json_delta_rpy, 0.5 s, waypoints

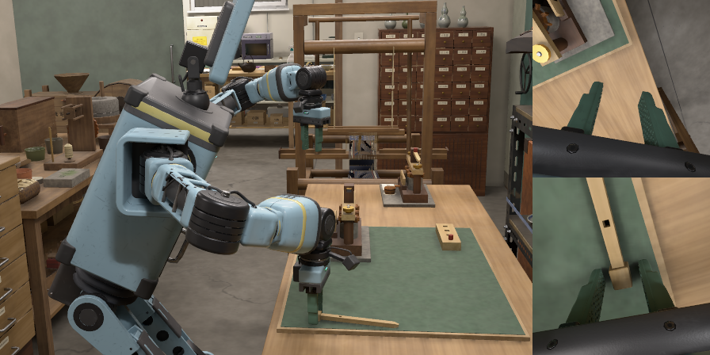R 387 -323 25, 0 0 -100, -27 -96 0, 39. L 428 349 262, 0 1 -100, -71 70 0, 41. Base. Camera 292 -1699 671, 0 97 -24, 100 0 -3

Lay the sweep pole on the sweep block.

{"right": {"position": {"x": 0.7, "y": 0.6, "z": 1.8}, "grip": 0.00}, "left": {"position": {"x": 0.1, "y": -0.1, "z": -0.2}}, "base": {"forward": -0.1, "left": 0.0, "turn_left": 0.0}}
